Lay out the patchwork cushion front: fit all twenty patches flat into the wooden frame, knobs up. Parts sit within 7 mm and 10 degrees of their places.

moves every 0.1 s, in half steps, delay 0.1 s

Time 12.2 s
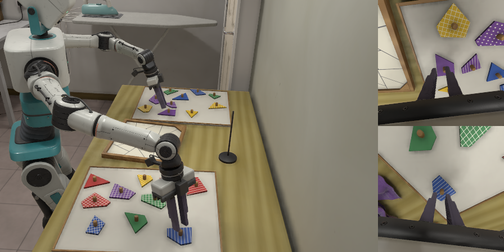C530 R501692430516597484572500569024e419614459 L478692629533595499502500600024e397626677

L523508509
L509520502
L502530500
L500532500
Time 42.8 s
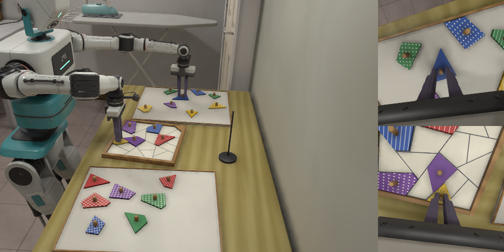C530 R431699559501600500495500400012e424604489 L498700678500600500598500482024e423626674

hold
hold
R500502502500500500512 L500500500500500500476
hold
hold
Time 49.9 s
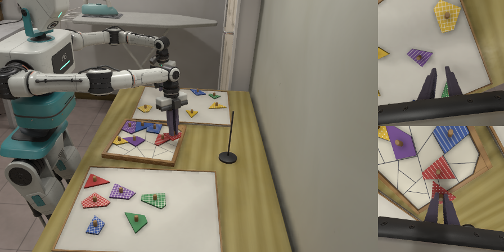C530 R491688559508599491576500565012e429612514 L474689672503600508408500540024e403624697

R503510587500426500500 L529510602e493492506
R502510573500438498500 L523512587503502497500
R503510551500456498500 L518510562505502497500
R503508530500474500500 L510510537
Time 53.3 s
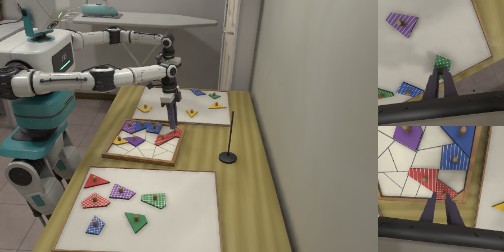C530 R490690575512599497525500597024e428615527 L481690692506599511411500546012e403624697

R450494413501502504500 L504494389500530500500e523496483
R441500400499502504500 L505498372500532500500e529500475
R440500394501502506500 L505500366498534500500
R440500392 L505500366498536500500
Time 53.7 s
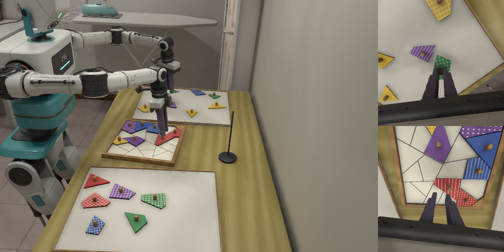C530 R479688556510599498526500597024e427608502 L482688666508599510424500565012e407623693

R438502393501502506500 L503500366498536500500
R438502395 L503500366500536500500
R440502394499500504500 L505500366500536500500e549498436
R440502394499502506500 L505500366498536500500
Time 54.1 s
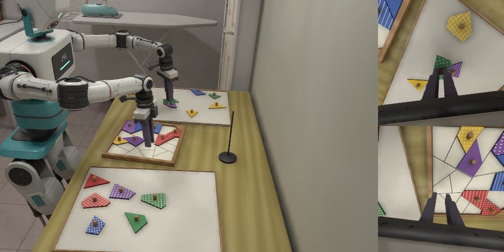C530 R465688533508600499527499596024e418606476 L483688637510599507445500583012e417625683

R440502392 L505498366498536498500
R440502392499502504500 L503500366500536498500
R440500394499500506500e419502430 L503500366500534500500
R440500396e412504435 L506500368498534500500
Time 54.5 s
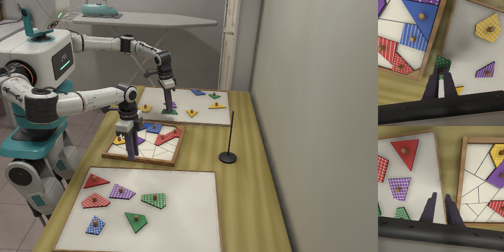C530 R452688509505600499528500596024e402607457 L484688607512599504470500595012e427625666

R440500396501502504500e403508439 L506498368498536498500
R440502394 L503500366500536498500
R440504394499502504500 L503502364500536498500
R441510398499502506500 L504506368498534498500e502494381
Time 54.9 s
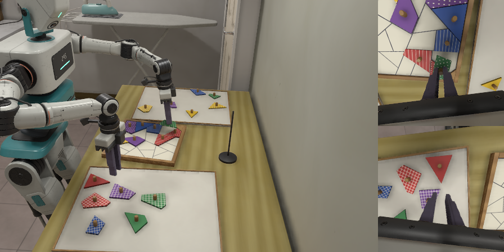C530 R439688486503600500529499596024e381609443 L485688578512599501496500600012e433625643

R447512409 L505510382498530498500e492492389
R457514424 L503512403500526498500
R470514447498500502500 L503508432500520498500
R481510467 L503506458498512498500
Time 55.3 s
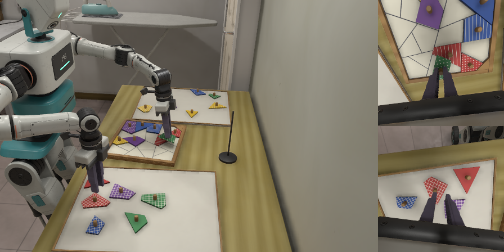C530 R429691468501600500530499595024e361615437 L485690554511599498518500598012e432624617

R493506485 L502504483
R499502496 L501502496
hold
hold
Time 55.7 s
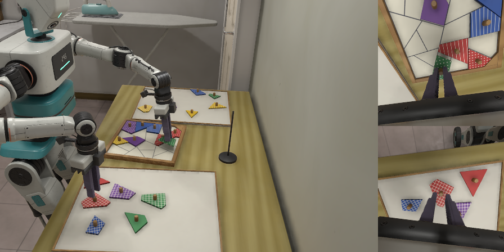C530 R427692465500600500530500595024e358616437 L486691550512599496522501598012e430624611

R500512500 L500520502
R500526500 L500540502
R500534500 L500540500
R500532500500502500500 L500524500
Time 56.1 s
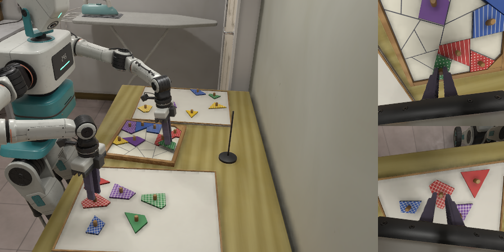C530 R427696465500600500530500595024e358616437 L486697551512599496521501598012e430626611

R498524500 L500514502
R500514500 L503508503
hold
R500502500
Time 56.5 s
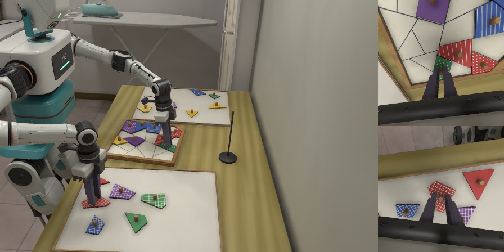C530 R427700465500600500531500595024e359616437 L486699551512599496521501598012e430628611

L500502500
hold
R500500500500500500476 L500502500502500500512
hold
hold
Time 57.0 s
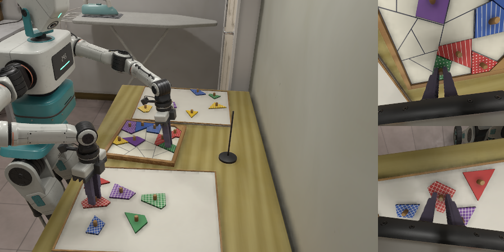C530 R427701465500600500530500595024e359616437 L486699551512599497521500598012e429628610

hold
R500496500 L500498500
R500484500 L500484500
R500466502 L500468502
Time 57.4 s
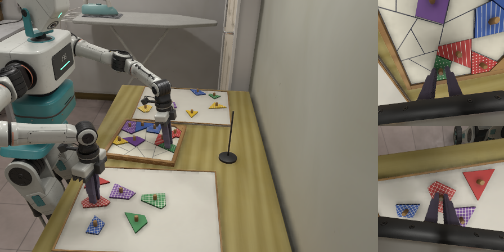C530 R427700465500600500531500595012e359616437 L486699551512599497521500598024e429628610

R506452511500510500500 L502456510
R517446521500524500500 L507454523498498500500
R533460540500544502500 L517466548498496500500e516482546
R548480559500564500500 L524482571500496500500e516488562
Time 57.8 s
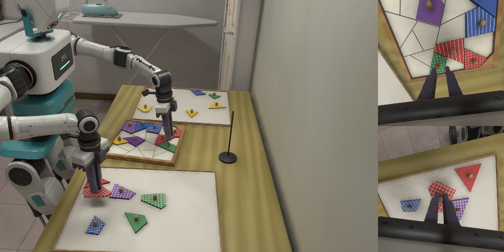C530 R430690468500600500543500590012e360615437 L487690554512599496520501598024e431624614

R561494575500584500500e591472523 L530494590500494500500e515498570
R568498585502596500500e601472533 L532500601500494502500e510498576
R573498590500602498500e604476543 L533502605500494502500e506500572
R573502590500604498500e601486551 L533500605500494500500
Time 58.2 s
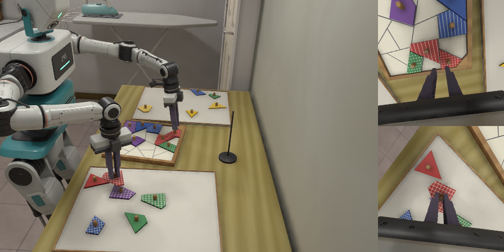C530 R443688485499600499588501547012e379609442 L494689575512599497516501599024e434623629

R573500590502604498500e595486559 L533500605500494500500
R571500591502604498500 L534500607502494500500
R571500591500604498500 L534500607502494500500
R573500590500602498500 L535500605500494500500
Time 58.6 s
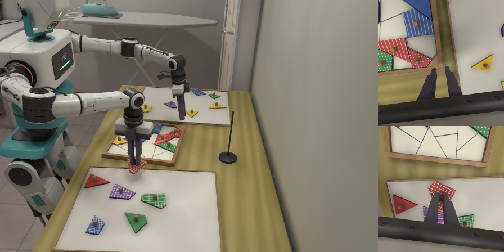C530 R459688505499600499596501470012e401606456 L501688598513599498512500599024e433623644

R573502590502602498500 L535504605500492502500
R571506589502602498500e565502590 L533508603502492502500
R564510578500592498500e552500587 L528510592502494500500
R553512566500576498500 L525512578
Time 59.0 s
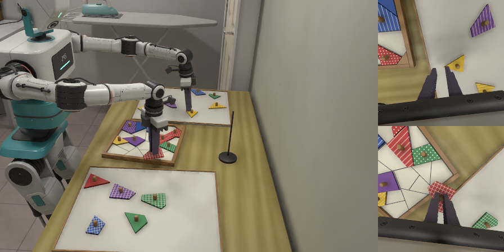C530 R474689525499600500549501413012e417607475 L508690621512599499507500600024e432623652

R537512545500554498500 L518512555500498498500
R522508526502532498500 L511510532
R510504510502514498500 L505504515502498500500
R505500503
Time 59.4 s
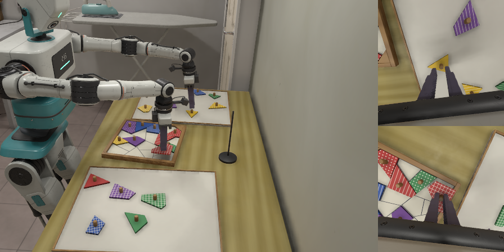C530 R481691534500600500515501401012e424608488 L512692632512599499505501600024e431624655

hold
hold
R498520498 L500514500
R498540498 L500528500
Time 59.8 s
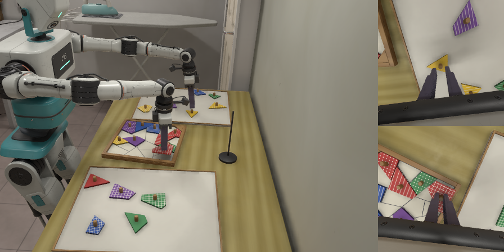C530 R482692534500600501515501401012e424608488 L512692632512599500505500600024e431624654

R500538500 L500534498
R502524500 L500530498
R502514498 L500524500
R503508497 L500516500
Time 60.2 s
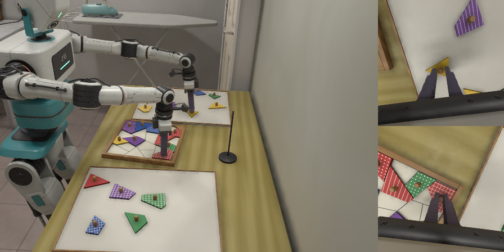C530 R482699534500600500515500401012e424612489 L511699632512599500505500600024e431627653

R504504499
hold
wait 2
R500502500500502500512 L500500500500500500476
hold
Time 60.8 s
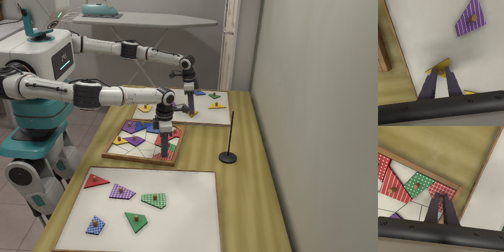C530 R482699534500600500515500401012e425613489 L512700632512599500505500600024e431628653

R500502500500500500500
hold
hold
hold
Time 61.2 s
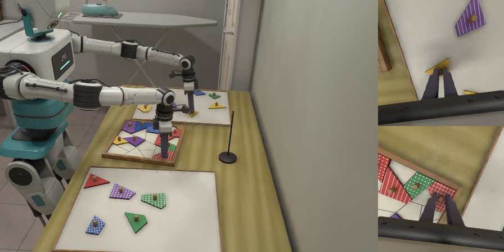C530 R482700534500600500515500401024e425613489 L512700632512599500505500600012e431628653

R500490500 L500492500
R500476500 L500476500
R499462494500496500500 L499458494e503474505
R496452482500492500500 L494446483500502500500
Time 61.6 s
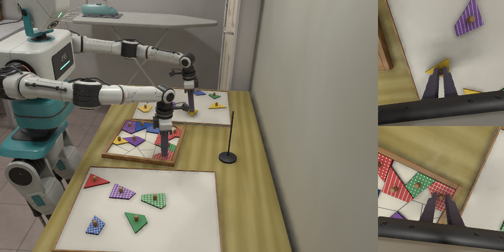C530 R482696534500600500515500401024e424612489 L511697631512599500505500600012e431627654

R491458461500482500500 L484450463500506500500
R488474435500470500500 L474470436500510500500
R483488412500458502500 L465488414500512502500
R481496394500448502500 L456496395498514502500
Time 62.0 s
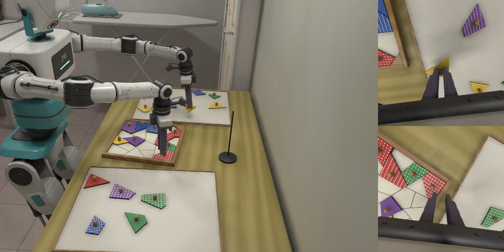C530 R480689523500600500532500405024e421607481 L507688621513599499510500600012e431623655

R479500384500444500500 L452500386498516500500e505500476
R476500382500442500500 L450500382500518500500
R476500382500442500500 L450500384500518500500
R478502382498442500500e450498448 L452500384498518500500
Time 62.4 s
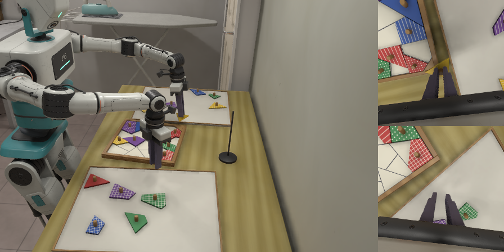C530 R475688498500600501568500427024e411608465 L497688596512599498522499597012e433623649

R478502382498442500500 L452500386498516500500
R478498382500442500500 L452500386500516500500
R476502382500442500500 L452502384500518500500e501496422
R476506382498442500500 L452504384500518500500e495494421
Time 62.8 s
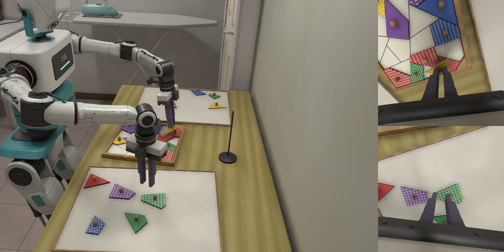C530 R471688472500600501593500463024e400609454 L486688571512599496535500594012e434624636

R480510390498446500500 L456508393500516500500e491498420
R483514403498452500500 L461512406498514500500
R486514427498464500500 L470510429498510500500
R490510453500476500500 L481508453500506500500
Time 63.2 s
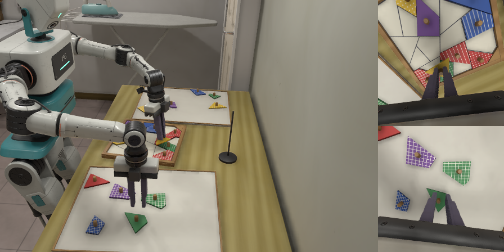C530 R466691449500600500600500500024e392611449 L477690548511599495545500589012e432624619

R497506476500486500500 L491506475500504500500
L496504491
R500500500
hold
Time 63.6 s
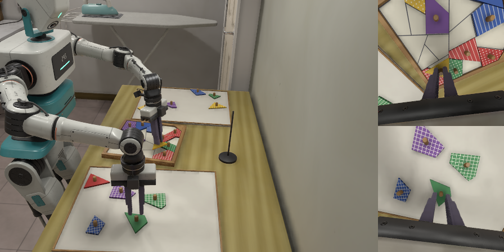C530 R465692444500600500600500509024e391613448 L475691544511599494547500588012e431625612

hold
R500514500 L500520500
R500528500 L500538502
R502534500 L500538500
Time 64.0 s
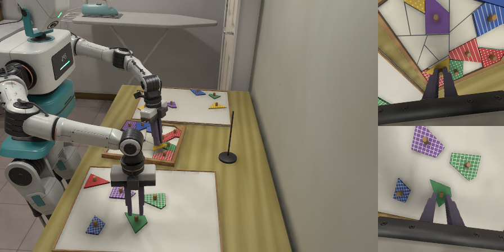C530 R465694444500600500600500508024e391613448 L475694544511599495547500588012e430625612

R502530500 L502524500
R500522500 L502514500
R498514500 L504508499
R500508500
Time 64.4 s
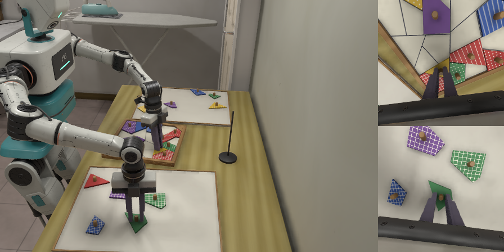C530 R465700444500600500600500508024e392615448 L476699544511599494547500588012e430629612

hold
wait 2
R500500500500500500476 L500500500500500500512
hold
hold
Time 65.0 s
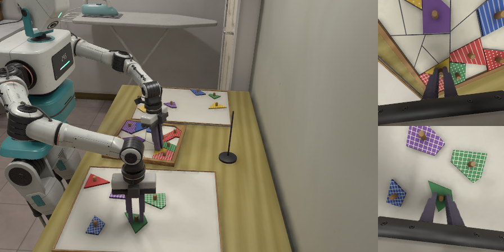C530 R465701444500600500600500508024e392616449 L476699544511599494547500588012e430629612

hold
hold
hold
R500496500 L500498500
R500482500 L500486500
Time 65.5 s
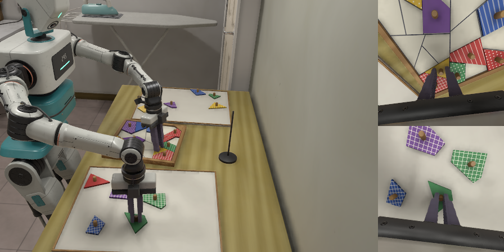C530 R465701444500600500600500508012e392616449 L476699544511599494547500588024e430629612

R501466504 L500470502
R497452515500508500500 L498456511500498500500
R492448530500518500500 L495452524
R486462556500534500500 L489466543500496500500e515484558
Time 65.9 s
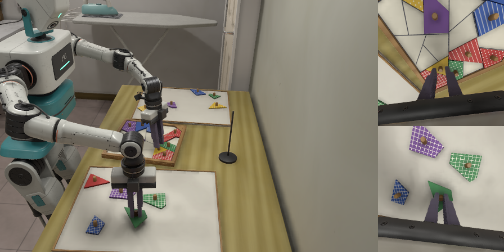C530 R465694445500600500600500506012e391613448 L476693544511599494547500588024e431626613

R480480584500550502500 L483482563500494500500e517490576
R475492610500566502500 L479494582500492500500e513500595
R472498625500576500500e503486503 L476500595500490502500e506506601
R469500632502580500500e512486510 L475502600500490502500e496506605
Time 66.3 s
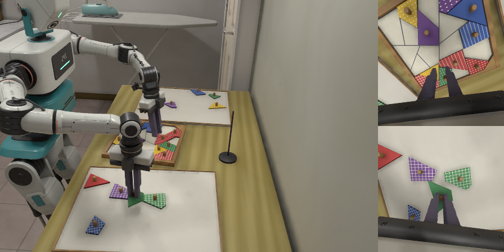C530 R461688463500600499596500471012e388610447 L472688557512599495543500590024e434624630

R470500634502580502500e524488515 L475500600500492502500
R469502632502580502500e536492523 L475502600500492502500
R469500632502580500500e544488531 L475502600500490502500
R470500634502580500500 L475502600500490502500
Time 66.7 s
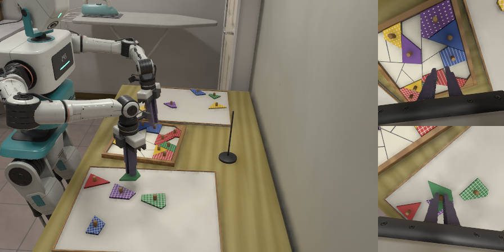C530 R454688491500600499563499422012e394608450 L467688579512599495537500593024e432625653

R469500632502582500500 L475500600500490502500
R471500631502582500500 L475500600500492502500
R471500631502580500500e564484570 L474502598502492502500
R469500632502580502500 L474502598502490502500
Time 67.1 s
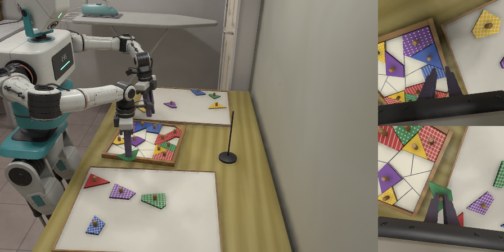C530 R448688520500600499507499400012e406605460 L461688601512599496530501595024e424626673

R469500632502582502500 L475500600500490502500
R469502632500582500500 L475504600500490502500
R471506629500578500500 L476508597500492502500
R474510614502570500500 L478512587500492500500e438488553
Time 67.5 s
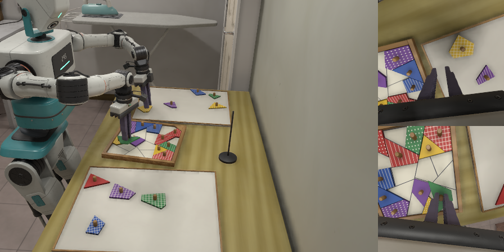C530 R441689549500600499449499414012e419602480 L455689623512599497523500597024e410626690

R478512595502560500500 L481514572502492500500
R486510567502544500500 L486512550
R493508541502526500500 L492508530500498502500
R496504519502512500500 L497504513
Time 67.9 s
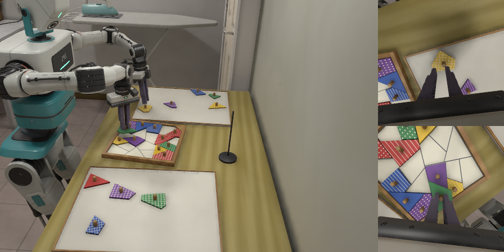C530 R436691570500600500417500444012e426603499 L451691639512599498518500598024e398624700

hold
hold
hold
R500520498e501502506 L500514500
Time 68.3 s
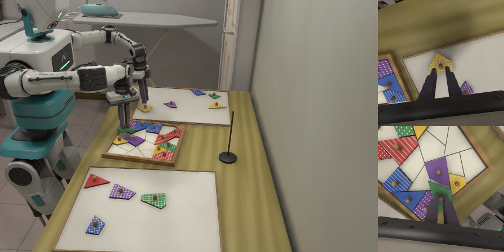C530 R435691573500600500414500448012e426603501 L451692640512599498518500598024e396624701

R500540498 L500528500
R500538500 L500534500
R500524500 L500532500
R500514500 L500524500
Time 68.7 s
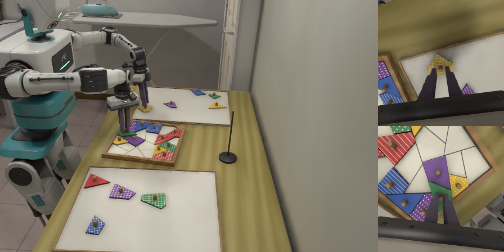C530 R435698573500600500414500448012e427606502 L451697640511599498518500598024e397625701

R500508498 L500514500
L500506500500500498500
hold
hold
